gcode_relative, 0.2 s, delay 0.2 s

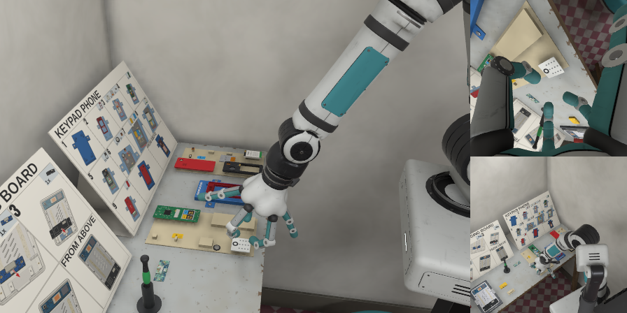R 475 111 827, 33 8 -94, -18 98 2, 49, tips 0 -33 133, 112 -37 129, 19 26 133, -19 26 133, -112 -36 130. Camera 332 740 1439, 22 -81 -55, -95 -29 5

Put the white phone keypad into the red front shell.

G91 G1 X0.7 Y-1.3 Z-6.7 A-1.0 B3.4 C0.1 S49.3
